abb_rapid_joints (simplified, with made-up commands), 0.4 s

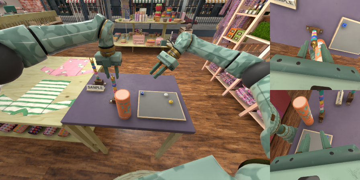R joints 89 52 -79 81 -80 96 -100, 502 -214 1184, -9 71 -70, 99 14 1, 32. L joints 108 2 -100 59 -108 110 3, 531 5 1187, -1 0 -100, -29 -96 0, 39. Torso joints 432. Base. Camera 117 -19 1472, 70 -16 -70, -23 -97 0
T_ROB_R: MoveAbsJ [88.7,52.2,-79.4,81.1,-80.5,95.6,-100.0], v10, fine, tool0;
T_ROB_R: g_MoveTo 32.0;
T_ROB_L: MoveAbsJ [108.0,2.5,-99.6,58.9,-108.0,109.7,3.1], v10, fine, tool0;
T_ROB_L: g_MoveTo 38.7;
Set_torso [431.7];
Set_base [0.0,0.0,0.0];

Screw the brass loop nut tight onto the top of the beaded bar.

T_ROB_R: MoveAbsJ [88.7,52.2,-79.4,81.0,-80.5,95.7,-100.0], v10, fine, tool0;
T_ROB_L: MoveAbsJ [106.6,2.7,-96.4,58.9,-112.1,112.4,53.1], v40, fine, tool0;
Set_base [-0.1,0.1,0.0];
